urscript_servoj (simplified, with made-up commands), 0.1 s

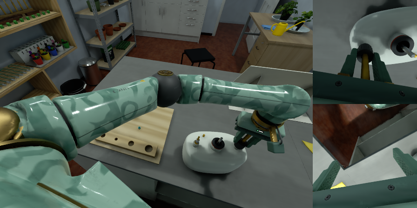R joints 87 78 -90 144 -132 104 -146, 305 -290 189, 0 0 -100, 0 100 0, 110. L joints 83 -6 -83 64 109 -112 114, 499 -77 158, 1 1 -100, -15 99 1, 31. Torso joints 312. Base. Head 35 47. Camera 140 46 597, 56 39 -74, 57 -82 0
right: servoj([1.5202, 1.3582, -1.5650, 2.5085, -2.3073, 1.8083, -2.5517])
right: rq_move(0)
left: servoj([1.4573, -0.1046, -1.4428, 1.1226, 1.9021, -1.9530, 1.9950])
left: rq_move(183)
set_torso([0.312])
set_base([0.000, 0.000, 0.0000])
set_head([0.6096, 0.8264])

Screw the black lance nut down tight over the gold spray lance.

right: servoj([1.5212, 1.3579, -1.5643, 2.5072, -2.3060, 1.8089, -2.5532])
left: servoj([1.4253, -0.1058, -1.4031, 1.1247, 1.8684, -1.9806, 1.5900])
left: rq_move(255)
set_base([0.000, 0.000, -0.0001])
